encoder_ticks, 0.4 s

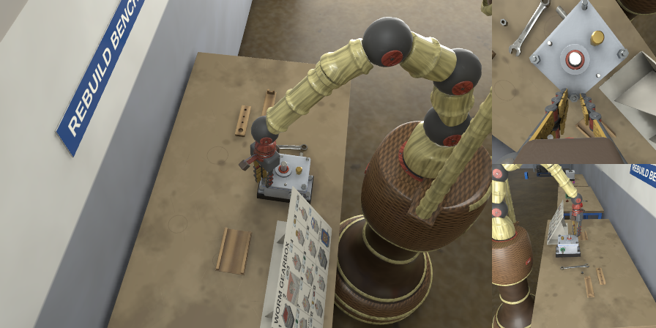R joints -36 13 36 94 0 36 144, 463 314 150, 0 1 -100, -95 31 0, 26. Torso joints 326. Base. Camera 61 962 1465, 32 -43 -85, -84 -54 -4
1641,2199,2458,3119,2052,2456,3684,26,326,0,0,2048

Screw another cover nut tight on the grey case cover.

1641,2198,2459,3119,2051,2456,3070,26,326,0,0,2048
